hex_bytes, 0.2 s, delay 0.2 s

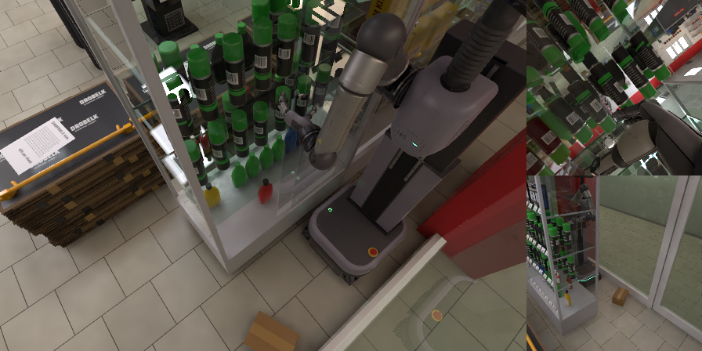R 106 658 628, 28 0 96, -96 -1 28, 81, tips 13 -10 103, 18 82 106, 3 89 106, -11 90 102. Camera 1496, 0 86 50, 100 0 0

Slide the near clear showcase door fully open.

8A08B76157F38458020008008008007FD86C7ED800800800800800800
